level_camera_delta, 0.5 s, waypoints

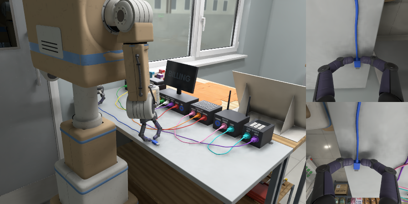R 10 567 966, 17 96 -21, 79 -1 62, 15, tips 0 -16 130, 0 15 130. L -353 567 1389, -17 97 19, -75 0 -66, 14, tips 0 16 130, 0 -15 131. Base. Camera 1373, 1 36 93, 100 -2 0

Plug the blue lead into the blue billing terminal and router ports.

R500509499500500500500t500500500i500501500 L500508500501501500499t500500500i500500500 B500500500
